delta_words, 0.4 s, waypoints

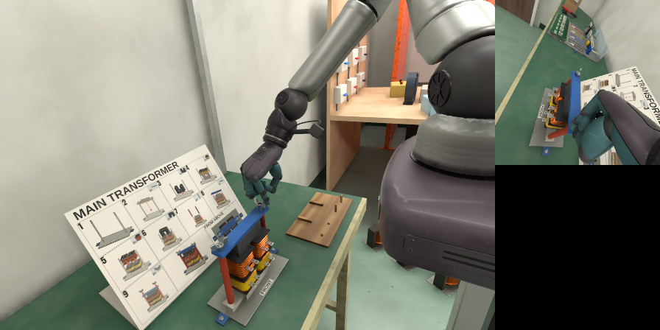R 1 346 536, 0 100 0, -81 0 -58, 0, tips 21 43 80, 18 44 123, 6 44 75, -10 40 66, -22 38 60. Base. Camera 539, -5 42 91, 99 12 0

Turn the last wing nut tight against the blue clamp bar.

R left 30 away 3 tipaway 0t500500500i500501500m501500500r500500500l500500500 B500500500
